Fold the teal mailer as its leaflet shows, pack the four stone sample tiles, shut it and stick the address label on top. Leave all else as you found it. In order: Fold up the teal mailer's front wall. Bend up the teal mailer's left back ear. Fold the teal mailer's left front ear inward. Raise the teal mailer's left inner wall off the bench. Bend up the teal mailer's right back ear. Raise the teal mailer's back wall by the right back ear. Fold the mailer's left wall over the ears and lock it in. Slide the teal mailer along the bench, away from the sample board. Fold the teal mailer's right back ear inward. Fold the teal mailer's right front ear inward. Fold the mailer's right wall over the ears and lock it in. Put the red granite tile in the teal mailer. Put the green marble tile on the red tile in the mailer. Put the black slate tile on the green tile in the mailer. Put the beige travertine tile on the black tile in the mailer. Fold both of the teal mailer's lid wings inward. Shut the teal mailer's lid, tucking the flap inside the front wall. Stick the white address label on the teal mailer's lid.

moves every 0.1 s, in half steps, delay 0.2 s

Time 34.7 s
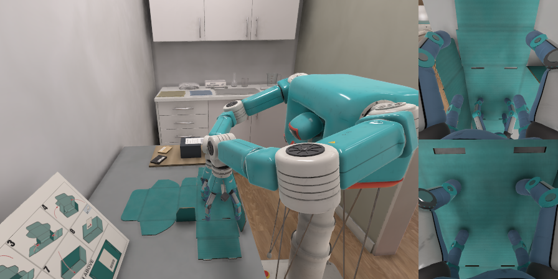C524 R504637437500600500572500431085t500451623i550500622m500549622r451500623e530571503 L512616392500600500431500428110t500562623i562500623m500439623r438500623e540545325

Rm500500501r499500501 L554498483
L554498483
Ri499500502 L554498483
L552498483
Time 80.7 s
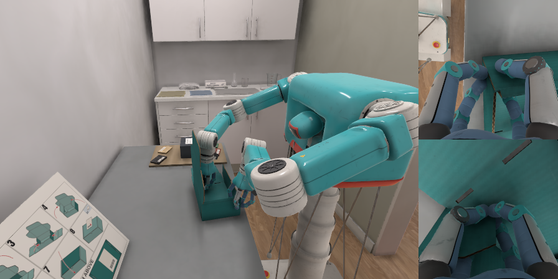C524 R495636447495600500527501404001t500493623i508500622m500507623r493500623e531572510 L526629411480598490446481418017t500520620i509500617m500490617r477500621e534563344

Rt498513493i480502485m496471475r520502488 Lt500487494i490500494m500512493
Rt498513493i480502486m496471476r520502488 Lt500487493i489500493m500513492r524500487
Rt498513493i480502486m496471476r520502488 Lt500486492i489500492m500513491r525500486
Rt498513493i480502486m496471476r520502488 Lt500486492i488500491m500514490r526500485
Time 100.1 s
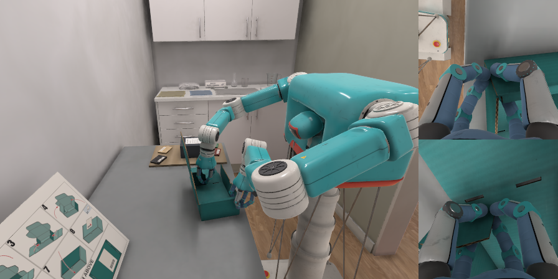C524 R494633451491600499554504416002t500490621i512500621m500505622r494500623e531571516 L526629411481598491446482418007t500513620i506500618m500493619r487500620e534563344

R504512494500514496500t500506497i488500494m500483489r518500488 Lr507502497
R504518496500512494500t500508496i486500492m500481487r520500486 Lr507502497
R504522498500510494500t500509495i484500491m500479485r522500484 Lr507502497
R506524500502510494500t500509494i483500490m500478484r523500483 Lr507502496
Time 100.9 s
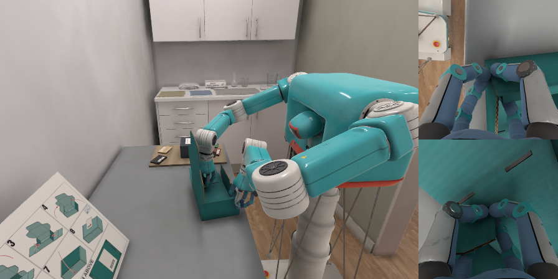C524 R494635448495600499536501407001t500491619i511500620m500505622r494500622e532573511 L526629411480598491446482418007t500513620i505500618m500493619r487500620e535563344

Lr507502497
L500498500502498500500t500495497i496500498m500505497r506502497
L498496502506498500500i497500499r505502498
L494496502508498496500i498500499m500504498r505502498
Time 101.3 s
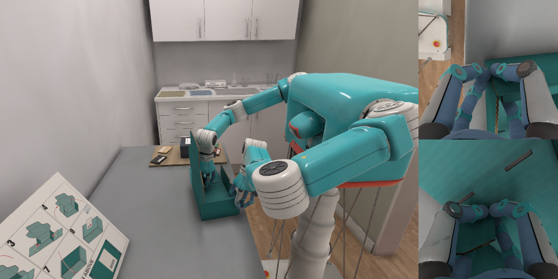C524 R494635448495600499535501406001t500491619i511500620m500505622r494500622e532573512 L526629411481598491446482417007t500513620i506500618m500492619r487500620e535563343

L492498502508498490500t500495498r504502499
L492500502508498480500i498500499m500503498r503502499
L490502502510500470500t500496498r503502499
L490506500511500464500i498500499r502502499
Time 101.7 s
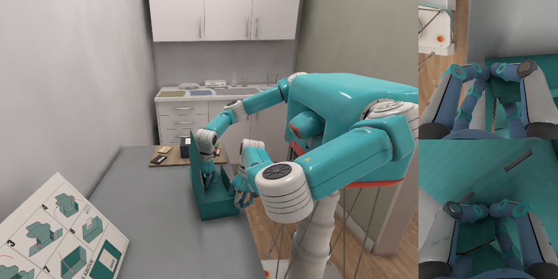C524 R494635448495600499535501406001t500491619i511500620m500505622r494500622e532573512 L526629411489599497447491416008t500513621i506500618m500492619r488500620e536564341

L490510500511500462500i499500499r502502499
L490514500509500462500r502502499
L490516500509500462500t500496498i497500499m500504498r503502499
L492518500508500468500t500494497i494500497m500506497r505502498
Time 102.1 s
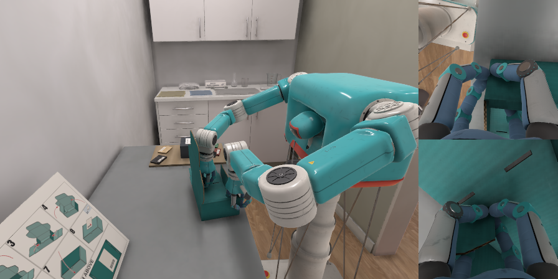C524 R494635448495600499535501406001t500491620i511500620m500505622r494500622e532573512 L526630411516599503447512416008t500513620i507500618m500492619r488500620e537565340

L494520500506500478500i493500496m500507496r506501497
Rt500508496 L496522500502500488500t500496499i493500496r508500496
L496526498
L498530498
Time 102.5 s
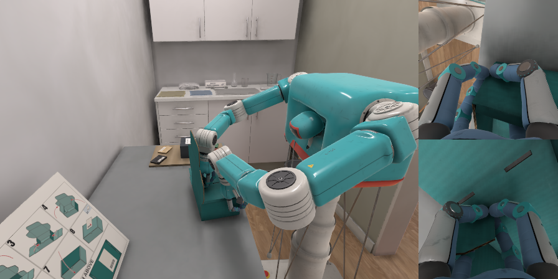C524 R494635448495600499535501406001t500491620i511500620m500505622r494500622e532573512 L526631411533594508450524417007t500512619i507500619m500491619r487500619e537568341

L498532496
L498530496
L498532496
L498528494
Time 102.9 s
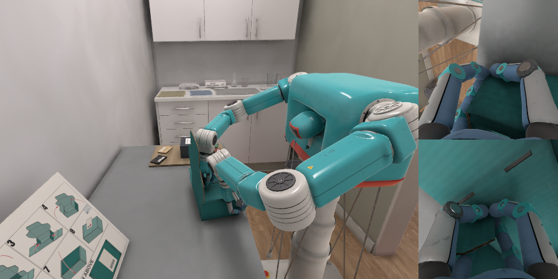C524 R494635448495600499535501406001t500491620i511500620m500505622r494500622e532573512 L526634411533594508450524417008t500512620i508500619m500491619r487500619e537569341

hold
hold
L498522496498500496500
L496520496498500492500t500497500i495500498m500505498r506500499
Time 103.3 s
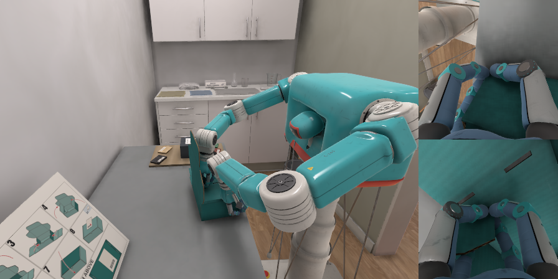C524 R494635449495600499535501406001t500491620i511500620m500505622r494500622e532573512 L526635411532594508450524417007t500512619i508500619m500492619r487500618e538569341

L496518496500500488500t500499500i497500499m500504499r504500500
L496520498500500488500m500503499r503500500
L496522498500498490500t500500501i498500499m500502499
L498524498r502500500
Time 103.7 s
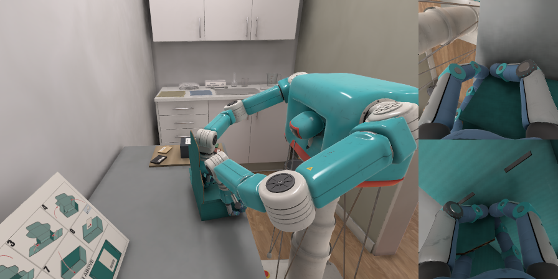C524 R494635448495600499535501406001t500491620i511500620m500505622r494500622e532573512 L525635411537593509451527417008t500512620i508500620m500491620r487500619e537570342

L498526498i498500499m500502499
L498528496i498500499r501500501
L498530496t500499499
Lm500502500
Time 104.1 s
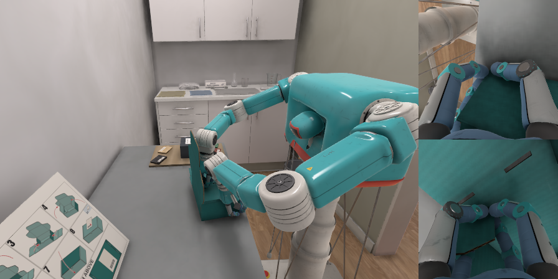C524 R494635449495600499535501406001t500491620i511500620m500505622r494500622e532573512 L525635411536593509450527418011t500514621i509500620m500490620r487500619e538570342

hold
Lt500499500i499500500
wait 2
Rt500514492i476501483m500471476r530500475 L498508496496496506500t500499500m500501499r501500500
Rt500515490i474501481m500470473r532500472 L496492498494496522500t500499500i500500499m500501500r499500500
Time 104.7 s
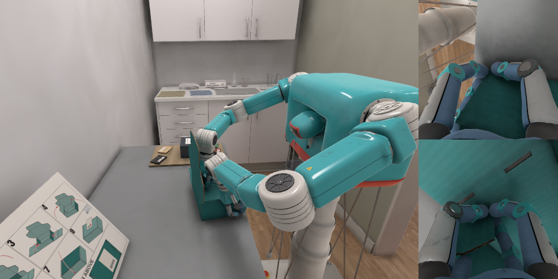C524 R495635449495600499535501406001t500491620i511500620m500505622r494500622e532573512 L525636411536593508450527418012t500515621i510500620m500489621r487500620e537570343

R502514502i474501481 L498486500494496528500t500501500i501500500m500498500r498500500
Rt500516489m500469473 L500484502498498530500
L500490502498500530500t500500499
Ri474500480 L500496502498500530500
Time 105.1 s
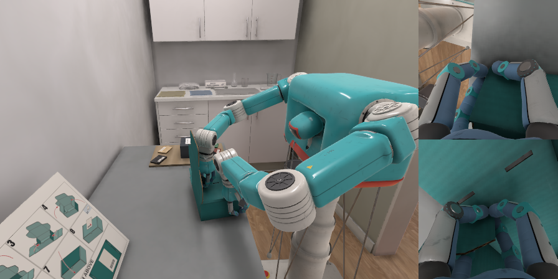C524 R494635448495600499535501406000t500491619i510500620m500505622r494500622e532573512 L525634411516599505447513416015t500517622i510500620m500488621r484500621e537567340

L502496502498500532500
L502496500498500532500r501500499
L502498500498500532500t500498498r502500499
L502498502498500530500t500497498
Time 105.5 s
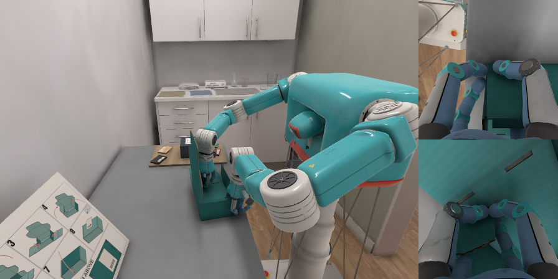C524 R494635448495600499535500406000t500492619i510500620m500505622r494500622e532573512 L525634411493600503446499416017t500517622i511500621m500487621r484500620e538566338

L502498502500500518500i500500499e498498504
L500498502500500506500m500501500
Lt500496498
Lt500499500i500500501r501500500
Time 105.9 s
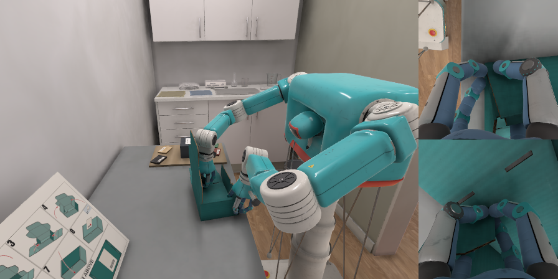C524 R494635448495600499535500406000t500492619i510500620m500505622r494500622e532573512 L525634411478598502447490416017t500517621i511500620m500487621r484500620e538566338

L500498500500500500500t500491496i487500494m500514493r513500494
Lt500482490i476500483m500525483r524500485
Lt500479487i474500479m500527479r527500481
Rt500512492i480500486m500475481r526500480 Li478500483m500523482r520500486
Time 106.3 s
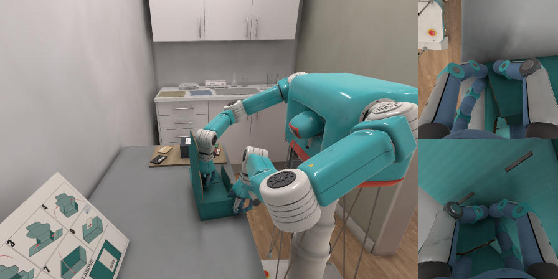C524 R494635448495600499535501406000t500492619i510500620m500505622r494500622e532573512 L525634411478598502447490416011t500516621i507500619m500491619r489500618e538566338

R506510504t500504498i492500496m500491495r510500495
R506506504t500499500i501500500m500501500r499500500 Li480500484r520500486
R506502502t500498500i502500500m500502500r498500500
R508494502t500500499i500500499m500499500r501500500
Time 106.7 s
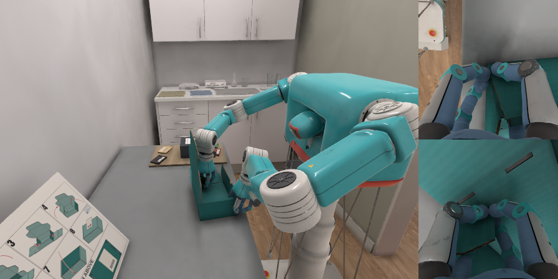C524 R494635449495600499535501406002t500490620i511500620m500506622r493500623e532573512 L525634411479598502447490416009t500514620i506500618m500492619r490500618e538566338

R514468506500494504500t500500499i501500500m500500499r500500499 Li479500482r520501486
R518438508498488510500t500494500i506500500m500507499r494500499 Lt500485491i482500486m500519487r518501489
R518428508498486514500t500482502i516500502m500519500r482500499 Lt500489494i487500491m500513492r512501494
R516430506496488514500t500478503i514500503e493466536 Lt500488493i486500490m500515489r513501492
